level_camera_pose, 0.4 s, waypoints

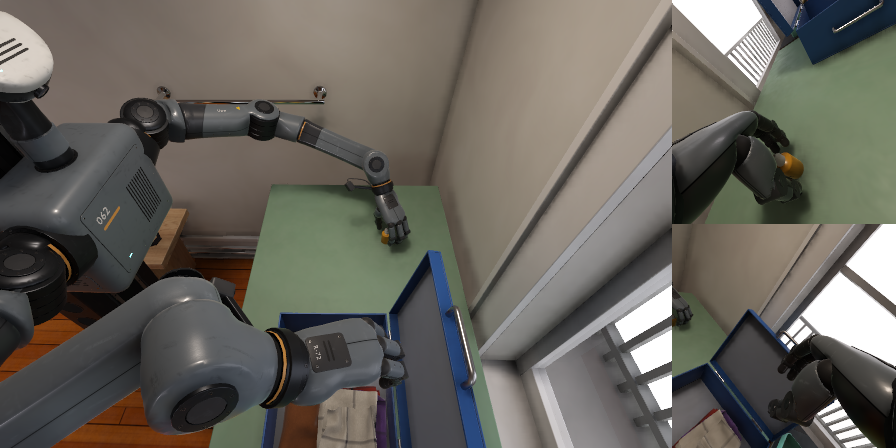R 15 428 136, 16 99 5, 94 -17 29, 40, tips 17 19 123, 26 75 125, 6 75 124, -15 75 121. L 138 786 637, 1 100 0, -51 1 86, 52, tips 17 -13 124, 27 -81 125, 6 -81 125, -16 -82 121. Base. Camera 825, -2 76 65, 100 2 0
R504607284516599505594483529040t500500500i500500500m500500500r500500500 L535697409501600500449501586052t500500500i500500500m500500500r500500500 B500500500

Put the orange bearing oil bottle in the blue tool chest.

R525592291526596500596474497040 Li500499500
